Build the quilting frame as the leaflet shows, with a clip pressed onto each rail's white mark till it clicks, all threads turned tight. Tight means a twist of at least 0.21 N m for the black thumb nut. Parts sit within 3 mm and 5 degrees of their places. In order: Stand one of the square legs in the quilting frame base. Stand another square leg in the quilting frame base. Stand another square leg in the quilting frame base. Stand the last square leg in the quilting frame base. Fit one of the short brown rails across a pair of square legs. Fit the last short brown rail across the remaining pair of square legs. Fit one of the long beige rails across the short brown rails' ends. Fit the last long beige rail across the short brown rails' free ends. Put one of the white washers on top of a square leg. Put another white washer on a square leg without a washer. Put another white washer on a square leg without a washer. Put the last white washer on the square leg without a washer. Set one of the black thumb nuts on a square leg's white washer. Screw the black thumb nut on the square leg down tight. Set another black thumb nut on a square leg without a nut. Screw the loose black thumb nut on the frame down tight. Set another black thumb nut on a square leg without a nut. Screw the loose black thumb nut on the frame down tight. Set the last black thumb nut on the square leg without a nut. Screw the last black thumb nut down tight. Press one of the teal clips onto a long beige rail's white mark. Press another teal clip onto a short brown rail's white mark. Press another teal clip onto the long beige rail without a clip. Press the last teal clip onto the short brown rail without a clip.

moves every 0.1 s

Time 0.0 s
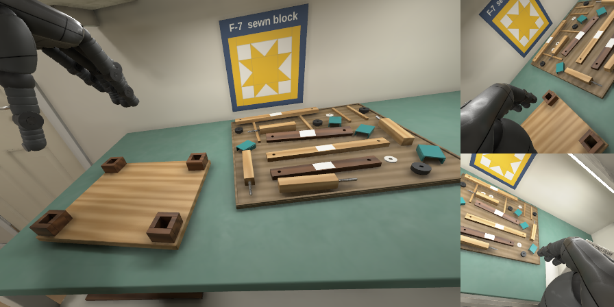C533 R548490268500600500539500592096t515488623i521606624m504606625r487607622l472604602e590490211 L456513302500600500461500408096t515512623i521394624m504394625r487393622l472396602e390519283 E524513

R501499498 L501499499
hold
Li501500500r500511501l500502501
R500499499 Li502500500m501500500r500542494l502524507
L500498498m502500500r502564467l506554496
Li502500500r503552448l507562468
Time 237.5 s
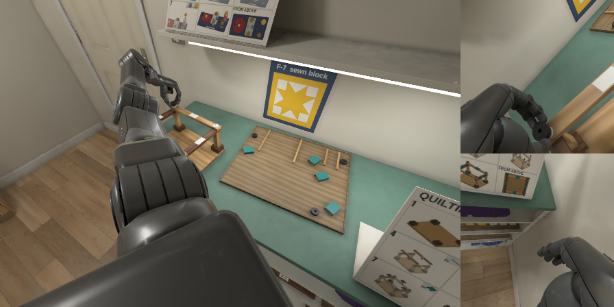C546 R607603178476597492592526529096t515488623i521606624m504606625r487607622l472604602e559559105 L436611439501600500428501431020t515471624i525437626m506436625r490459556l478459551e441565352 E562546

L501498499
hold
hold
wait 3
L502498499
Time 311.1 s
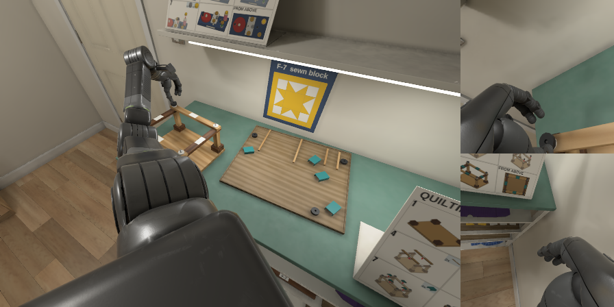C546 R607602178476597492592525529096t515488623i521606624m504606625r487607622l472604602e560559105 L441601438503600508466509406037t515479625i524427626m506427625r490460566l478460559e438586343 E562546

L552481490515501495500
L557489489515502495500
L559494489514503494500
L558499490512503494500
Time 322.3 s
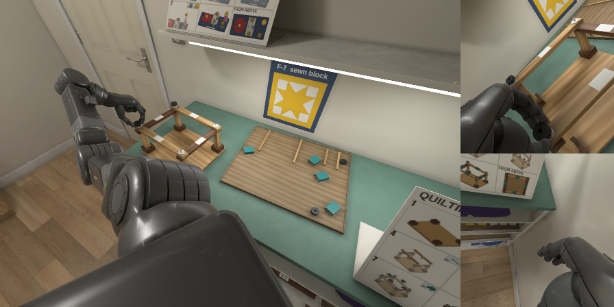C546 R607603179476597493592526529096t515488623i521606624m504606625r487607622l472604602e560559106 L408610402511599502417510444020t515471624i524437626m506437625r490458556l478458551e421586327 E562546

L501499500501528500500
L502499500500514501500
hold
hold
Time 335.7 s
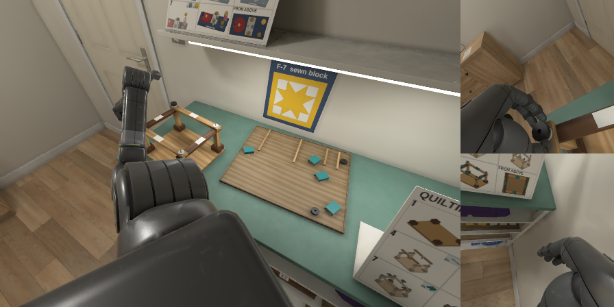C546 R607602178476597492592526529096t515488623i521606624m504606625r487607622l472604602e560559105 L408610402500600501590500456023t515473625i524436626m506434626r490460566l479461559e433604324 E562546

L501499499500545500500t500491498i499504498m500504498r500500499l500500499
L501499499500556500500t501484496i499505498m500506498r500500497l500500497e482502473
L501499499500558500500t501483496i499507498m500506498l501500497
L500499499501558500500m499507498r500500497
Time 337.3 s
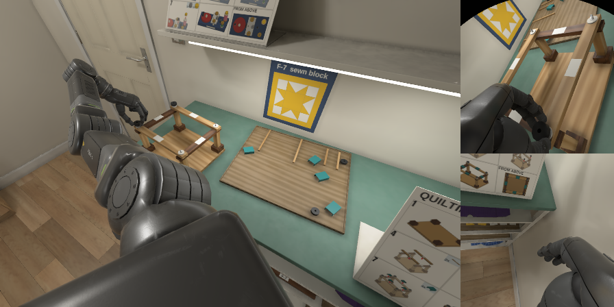C546 R607602178476597492592526529096t515488623i521606624m504606625r487607622l472604602e560559105 L408611402501600499403501476020t515471624i524436626m506435626r490458557l478459551e421572335 E562546

hold
hold
hold
L501498499
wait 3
L502498499500499500500t499492497i499505498m500504498
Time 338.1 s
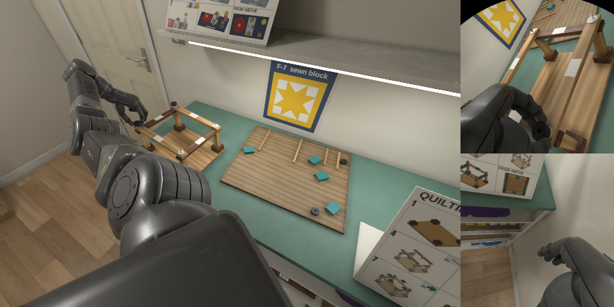C546 R607602178476597492592525529096t515488623i521606624m504606625r487607622l472604602e560559105 L408611402501600499403500475020t515471624i524436626m506435626r490458556l478459551e421572335 E562546

L502498500500495500500t500499500i500501500m500501500
L502498500500481500500t500501500i500499500m500499500
L502498499500465501500t500501500i500498500m500498500
L502498498500454500500t500501500i500498500m500498500
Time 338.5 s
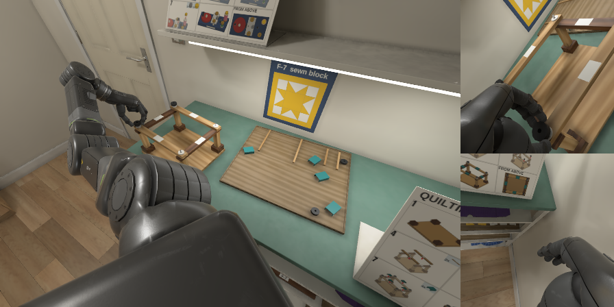C546 R607602178476597492592525529096t515488623i521606624m504606625r487607622l472604602e560559105 L408610401500600499417500445024t515473624i524434626m506433626r490458556l478459551e419581328 E562546

L502498499501448500500t500502500i500497500m500498500
L502499500501444500500t500504500i500494500m500496500r500501502l500501501e507543469
L502499500500442500500i499496500m500497500r501503503l501503503
L503498500500442500500r500502506l500502505
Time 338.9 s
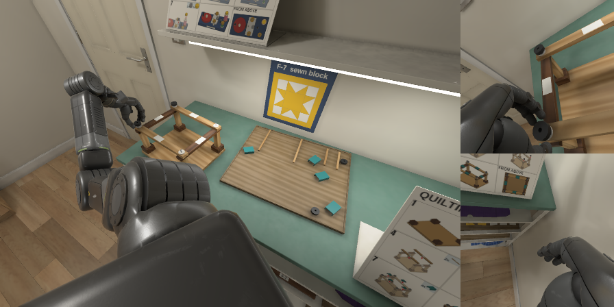C546 R607602179476597492592525529096t515488623i521606624m504606625r487607622l472604602e560559106 L408610402500600500479500402032t515476624i524429626m506430626r490460559l479461553e420597316 E562546

L503498500500442500500l500501503
L502499500501442500500m501500499r500500503l500500502
L501499501500442500500r500500502l501500502
L501499501500442500500r500500502
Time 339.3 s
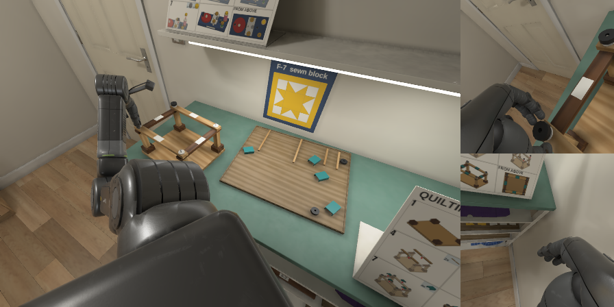C546 R607602179476597492592525529096t515488623i521606624m504606625r487607622l472604602e560559106 L408610402500600501548500412032t515477624i523429626m506430625r490460563l478461556e425604315 E562546

L502499501500442500500r500500502
L501499500500453500500r500500502l500500502
L501499500499475500500r500500502
hold
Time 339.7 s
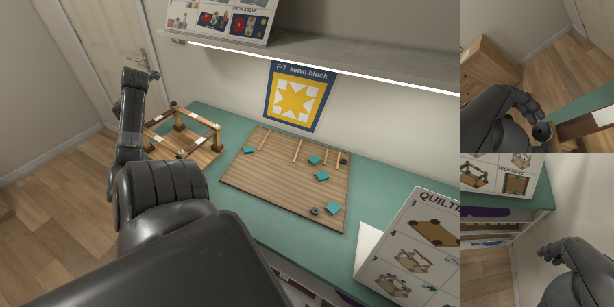C546 R607602178476597492592526529096t515488623i521606624m504606625r487607622l472604602e560559105 L408610402500600502590501456032t515477624i523429626m507430625r490460565l479461559e431604323 E562546

hold
hold
hold
hold
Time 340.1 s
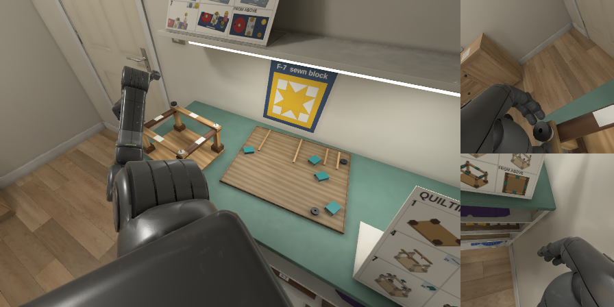C546 R607602178476597493592525529096t515488623i521606624m504606625r487607622l472604602e560559106 L408610402500600501590500456032t515477624i523429626m507430625r490460566l478461559e431603324 E562546

L501500501
hold
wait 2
Lt500495500i500507499m500504500
L502499499500501500500
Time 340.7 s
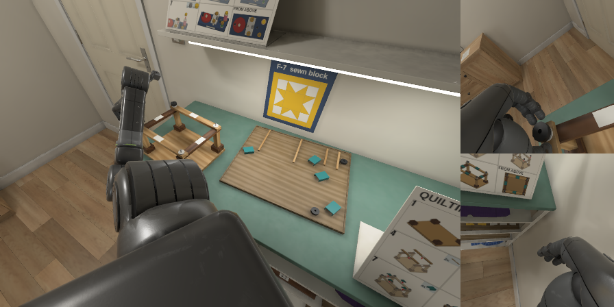C546 R607602178476597492592525529096t515488623i521606624m504606625r487607622l472604602e560559106 L408610402500600501590500456031t515476624i523431626m507430625r490460566l478461559e431603324 E562546

L502499499500503501500m500504500
L502499500500508501500t500496500i500502500m500504500
L501499500500526500500t500501500i500499500m500504500
L501500499500545500500t500499500i500501500m499500500
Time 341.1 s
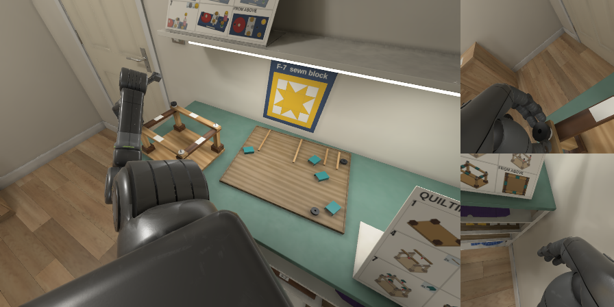C546 R607602178476597492592526529096t515488623i521606624m504606625r487607622l472604602e560559105 L408610402500600500582500442023t515473625i524434625m507435625r490460566l478461559e430604321 E562546

L500500498500556500500t500493498i500503499m500501499r500500499
L500499499500559500500t501487496i499506498m500504498r500500497l501499498
L500498500500558500500t501484496i499508498m500506498
L501498500501559500500t501486496i499509498r500500497l501499497
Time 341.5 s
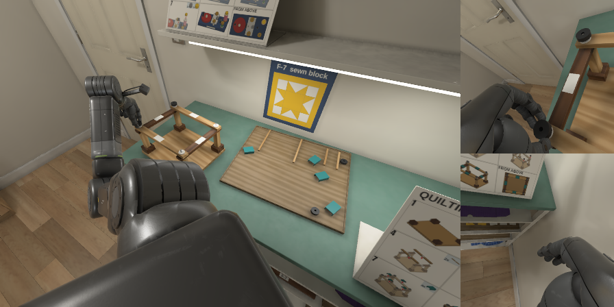C546 R607602179476597493592525529096t515488623i521606624m504606625r487607622l472604602e560559106 L408611401500600499517499401020t515470624i524434625m506436624r490460564l479460558e424603314 E562546

L501498500501558499500i499510497r500500497
L501498501500558499500m500505498l500500498
L501498501500559499500r500500497l500500498
L501498501501557500500l500500498
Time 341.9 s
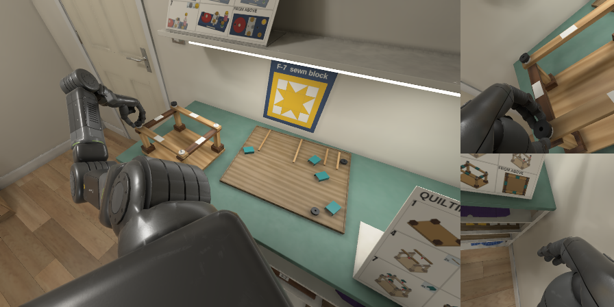C546 R607602179476597493592526529096t515488623i521606624m504606625r487607622l472604602e560559106 L408611401501600499440500420020t515470624i524434625m506437624r490460561l479460555e418591320 E562546

L501498500501551500500r500499497l500499498
L501498500500544500500
L501498499500537500500r500499498l500499498
L501498499500524500500t500492498i499508498m500503499r500499498l500499498
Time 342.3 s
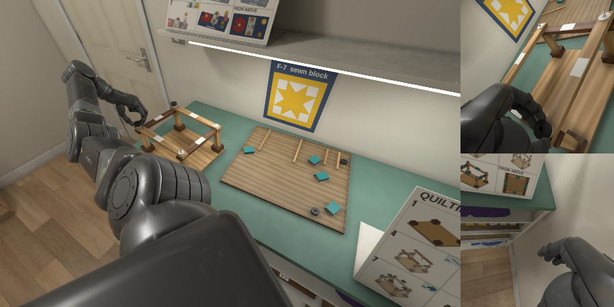C546 R607602178476597492592526529096t515488623i521606624m504606625r487607622l472604602e560559105 L408611402501600499404501472020t515470624i524434625m506437624r490459558l478459553e420573334 E562546

hold
L501498498500502501500r500499499
Lr499499499
Lt501491498
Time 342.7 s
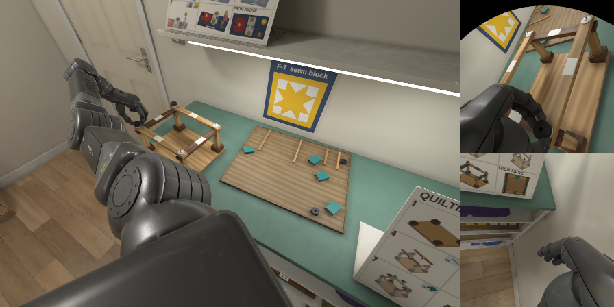C546 R607602178476597492592525529096t515488623i521606624m504606625r487607622l472604602e560559105 L408611402501600500402500481020t514470624i524434625m506436625r490458556l478458551e421569336 E562546

L501498499t502489497i498509498m500505498r499499499
Lt502488497i498510498
Lt502487497m500506498
L501498499500499500500t501493499i500505499m500503499
L501498499500498500500t500501500i500500499m499500500
L501498499500490500500i500499500m500499500
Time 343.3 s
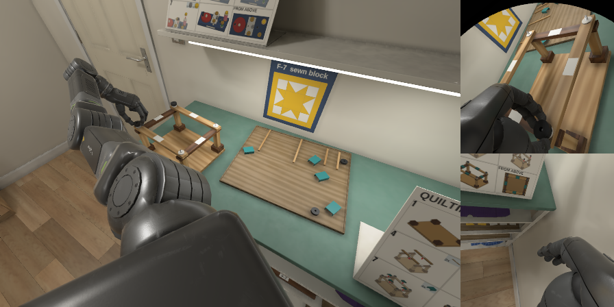C546 R607602178476597492592525529096t515488623i521606624m504606625r487607622l472604602e560559105 L408611402501600499402501480021t514471624i524433626m506436625r489457556l478458551e421570336 E562546

L502498499500475500500t500502500i500498500m500498500
L502499498500463500500t500502500i500498500m500498500
L502499498500454500500t500503500i500497500m500497500
L502499499500448500500
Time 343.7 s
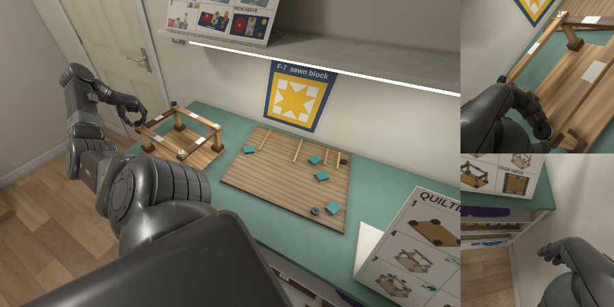C546 R607602178476597492592525529096t515488623i521606624m504606625r487607622l472604602e560559106 L408611402500600499421500439026t514473624i524431626m506433625r489457556l478458551e418584324 E562546

L503499500500443500500i500499500
L503499500501443500500t501502500m500498500r500501504l501502502
L503498500501442500500r500501503l500501503e511530481
L502498500501442500500r500502507l501502506
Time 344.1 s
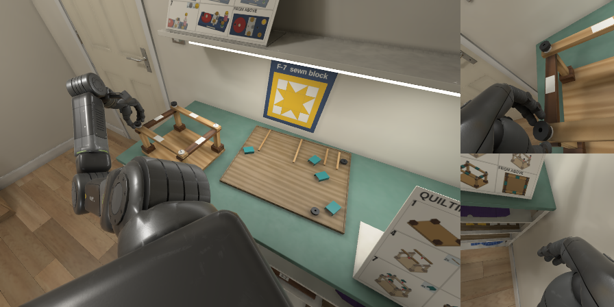C546 R607602179476597492592526529096t515488623i521606624m504606625r487607622l472604602e560559106 L408611402500600500489500401030t515476624i524430626m506430625r490458558l478460553e420599313 E562546

L502498501500443500500r500500504
L502499501500442500500r500500503l500500503
L502499501500442500500r500500502l500500502
L501499501500442500500r500500502l500500502
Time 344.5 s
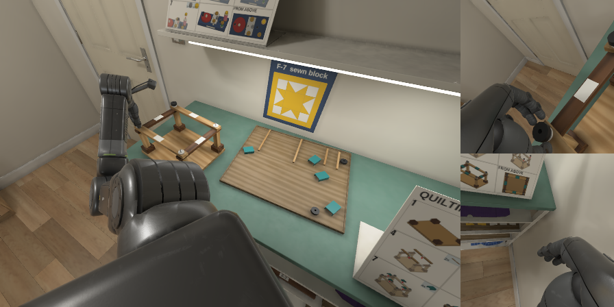C546 R607602179476597492592525529096t515488623i521606624m504606625r487607622l472604602e560559106 L408611402500600501563501422031t515476624i524430626m506430625r490459563l478460557e426604316 E562546

L501498501499457500500
L501498500499480501500r500500502
L501499499499495501500
hold
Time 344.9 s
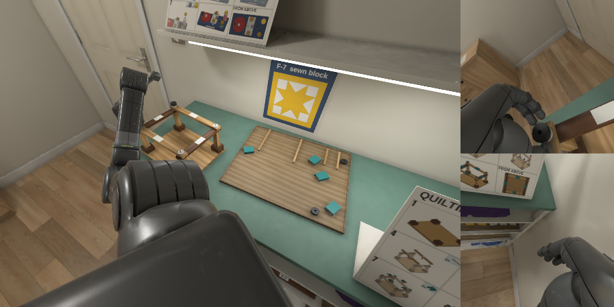C546 R607602178476597492592526529096t515488623i521606624m504606625r487607622l472604602e560559105 L408610402500600501588501452031t515476624i524430626m506430625r490459565l478460559e429603322 E562546

Lr500501501
Lt500497500i500505500m500503500
L502499500499501500500t500495500i500506500m500504500
L502500500499502500500i500506500m500504500
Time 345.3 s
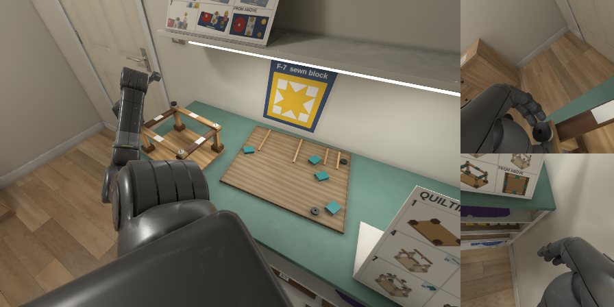C546 R607602178476597493592525529096t515488623i521606624m504606625r487607622l472604602e560559106 L408610402500600501588501452026t515474624i524433626m506432625r490460566l478460559e429603322 E562546

L501499500500504500500t500496500i500506500m500504500
L501499499500511500500t500501500m500505500
L501500499500530499500t500498499i499502499m500501500
L501500499500548499500t500491498i499504498m500502499r500500498l501500499e485502474
